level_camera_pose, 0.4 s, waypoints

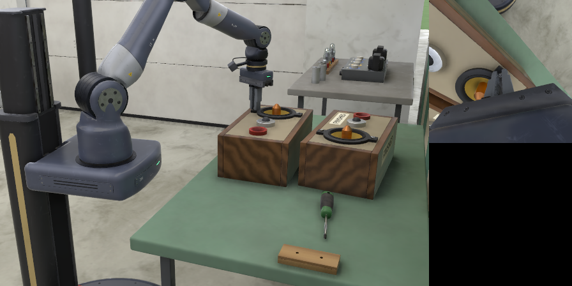R 133 423 1559, 0 100 0, -63 0 78, 9. Base. Camera 575, 0 33 94, 100 0 0
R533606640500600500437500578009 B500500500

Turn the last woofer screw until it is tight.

R533606640500600500522500598000
